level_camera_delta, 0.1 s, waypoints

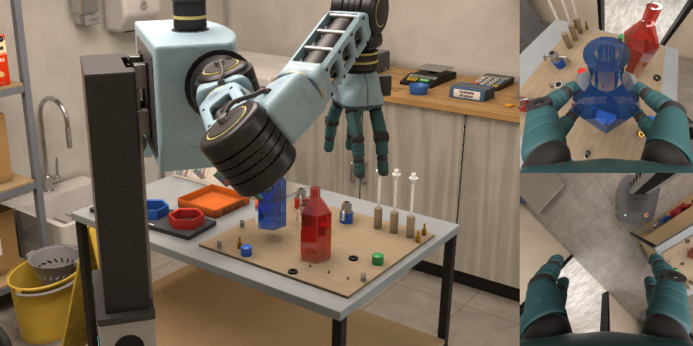R 143 354 1088, 0 100 0, -26 0 97, 112, tips 19 -66 131, 19 66 131, -19 66 131, -19 -66 131. L 15 683 1836, 72 65 -25, -33 0 -94, 69, tips 18 42 131, 19 -43 131, -19 -43 131, -19 42 131. Base. Camera 839, 0 33 94, 100 1 0

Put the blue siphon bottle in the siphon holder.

R500500500500500500500 L409480539500461499485t500465491i500554480m500554480r500448481 B500500500
